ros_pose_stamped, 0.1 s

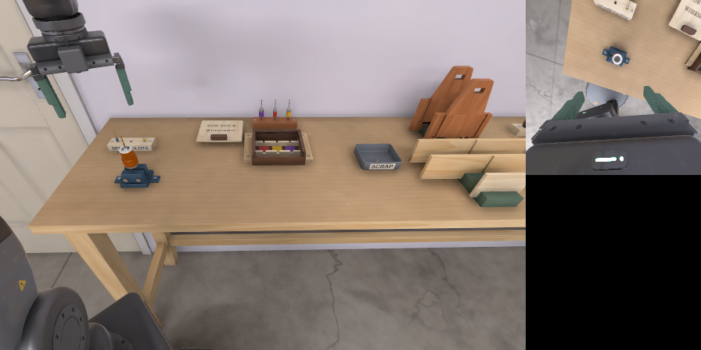R 385 -233 1107, 1 0 -100, -28 -96 0, 110. Base. Camera -192 -136 1362, 54 -51 -67, -68 -73 1
pose: {position: {x: 0.3851, y: -0.2329, z: 1.1071}, orientation: {x: 0.990, y: -0.141, z: 0.004, w: 0.001}}
gripper: {position: 0.1098}
base: {forward: 0.0000, left: 0.0000, turn_left: 0.000}

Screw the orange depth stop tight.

pose: {position: {x: 0.3692, y: -0.2217, z: 1.1146}, orientation: {x: 0.991, y: -0.137, z: 0.003, w: 0.000}}
gripper: {position: 0.1100}
base: {forward: 0.0001, left: 0.0000, turn_left: 0.000}
